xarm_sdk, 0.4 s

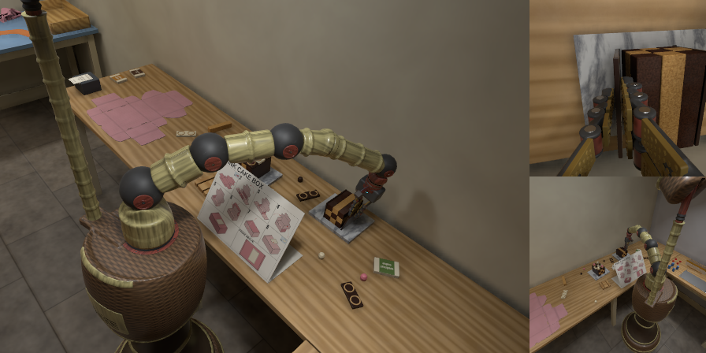R 660 -486 105, 4 18 -98, 23 95 18, 9. Base. Camera -511 -721 1222, 66 38 -65, 54 -84 7
arm.set_servo_cartesian([660.0, -486.2, 104.7, 169.4, -0.4, 166.4])
arm.set_gripper_position(59)
base.move(0.0, 0.0, 0.0)

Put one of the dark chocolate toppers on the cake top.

arm.set_servo_cartesian([659.7, -490.0, 117.7, 169.5, -0.5, 166.4])
arm.set_gripper_position(131)
base.move(-0.1, -0.2, 0.0)
